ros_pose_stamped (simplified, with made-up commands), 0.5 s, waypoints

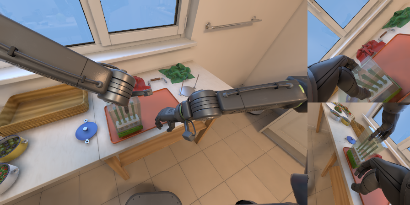R 364 -58 135, 0 0 -100, 54 84 0, 20, tips 13 23 105, 20 56 105, 6 56 106, -8 34 55, -18 32 50. L 441 98 202, 8 5 -100, -94 -34 -9, 51, tips 12 -2 104, 18 -65 105, 3 -65 104, -10 -65 102, -23 -72 92. Base. Head -3 47. Camera 133 -4 534, 68 -3 -73, -5 -100 0
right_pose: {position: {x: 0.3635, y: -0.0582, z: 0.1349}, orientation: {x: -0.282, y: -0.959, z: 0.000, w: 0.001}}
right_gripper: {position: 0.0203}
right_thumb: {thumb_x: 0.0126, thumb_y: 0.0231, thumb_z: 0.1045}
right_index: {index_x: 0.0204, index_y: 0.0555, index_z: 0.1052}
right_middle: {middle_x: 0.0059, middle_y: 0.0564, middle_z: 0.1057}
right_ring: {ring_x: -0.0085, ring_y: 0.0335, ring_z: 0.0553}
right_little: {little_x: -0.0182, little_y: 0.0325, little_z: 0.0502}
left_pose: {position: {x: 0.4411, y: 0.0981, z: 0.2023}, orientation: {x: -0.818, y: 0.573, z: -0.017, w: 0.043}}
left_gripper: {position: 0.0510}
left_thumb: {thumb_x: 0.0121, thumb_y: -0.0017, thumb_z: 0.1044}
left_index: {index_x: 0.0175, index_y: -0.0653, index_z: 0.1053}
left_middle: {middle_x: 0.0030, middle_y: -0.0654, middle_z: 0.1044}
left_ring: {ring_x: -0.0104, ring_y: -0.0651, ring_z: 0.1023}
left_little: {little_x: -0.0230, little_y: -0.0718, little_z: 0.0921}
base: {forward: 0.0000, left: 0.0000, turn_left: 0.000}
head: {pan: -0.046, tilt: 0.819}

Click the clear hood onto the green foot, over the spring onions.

right_thumb: {thumb_x: 0.0124, thumb_y: 0.0227, thumb_z: 0.1045}
right_ring: {ring_x: -0.0085, ring_y: 0.0335, ring_z: 0.0552}
right_little: {little_x: -0.0180, little_y: 0.0324, little_z: 0.0503}
left_pose: {position: {x: 0.4484, y: 0.1084, z: 0.1998}, orientation: {x: -0.818, y: 0.574, z: -0.012, w: 0.023}}
left_gripper: {position: 0.0362}
left_thumb: {thumb_x: 0.0121, thumb_y: -0.0177, thumb_z: 0.1044}
left_index: {index_x: 0.0181, index_y: -0.0566, index_z: 0.1040}
left_middle: {middle_x: 0.0031, middle_y: -0.0608, middle_z: 0.1031}
left_ring: {ring_x: -0.0097, ring_y: -0.0615, ring_z: 0.1016}
base: {forward: 0.0000, left: -0.0001, turn_left: 0.000}
